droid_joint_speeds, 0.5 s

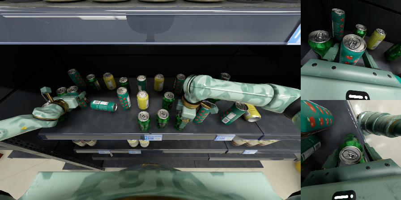R joints 72 44 -85 124 111 -111 41, 338 -157 89, 1 0 -100, -96 26 -1, 78. L joints 29 80 -62 115 -12 -43 117, 486 424 106, 94 5 -34, 6 -100 1, 71. Torso joints 691. Base. Head 0 50. Camera 89 0 524, 64 0 -77, 0 -100 0

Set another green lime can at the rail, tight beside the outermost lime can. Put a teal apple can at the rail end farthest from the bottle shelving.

[0.28, -0.44, -0.02, -0.17, 0.30, -0.12, 0.34, 0.17, 0.28, 0.11, 0.13, 0.33, 0.91, -0.26, -0.57, 0.35, 0.003, 0.000, 0.000, 0.000, 0.00, 0.00]
